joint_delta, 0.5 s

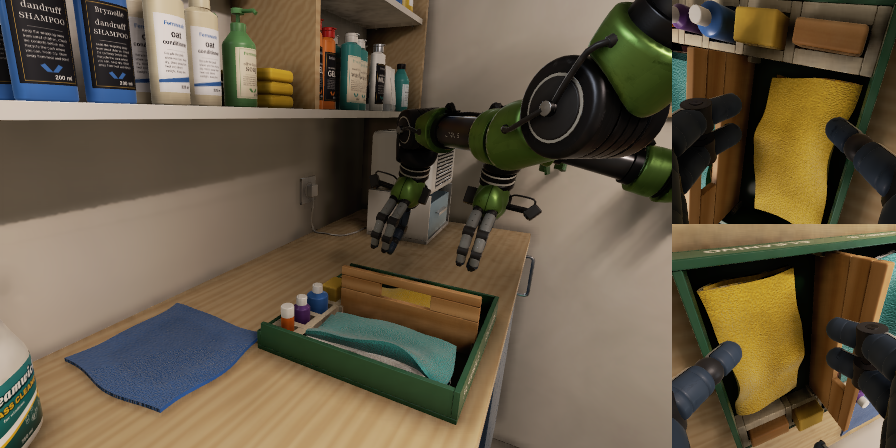R joints -7 -18 122 -17 -99 -82, 376 -165 130, 14 40 -91, -1 92 40, 58, tips 0 -38 146, 12 37 146, -12 37 146. L joints -45 34 56 5 -72 130, 540 -173 130, 20 39 -90, 3 -92 -40, 58, tips 0 38 145, 12 -37 147, -12 -37 147. Torso joints 820. Base. Camera 292 553 386, 43 -86 -27, -89 -45 2

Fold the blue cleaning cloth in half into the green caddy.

R439516532422465506513t500493500i500507500m500507500 L532463606543475494513t500507500i500493500m500493500
